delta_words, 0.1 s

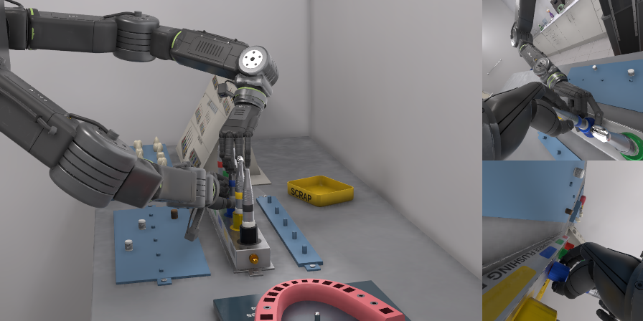R -23 458 1456, 78 41 47, -51 0 86, 24, tips 12 24 104, 20 62 105, 5 59 105, -9 36 47, -18 35 43. L -27 381 1454, 0 100 -1, 44 1 90, 14, tips 13 -25 105, 18 -50 106, 3 -52 105, -11 -46 103, -23 -51 92. Base. Camera 514, -1 25 97, 100 3 0

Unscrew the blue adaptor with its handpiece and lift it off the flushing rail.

R left 2 away 1 cw 4 open 1t500500500i500501500m500500500r500500500l501499501 L away 1 tipaway 1 ccw 15 close 1t500501500i500499499m500504500r500504499l500506500 B500500500
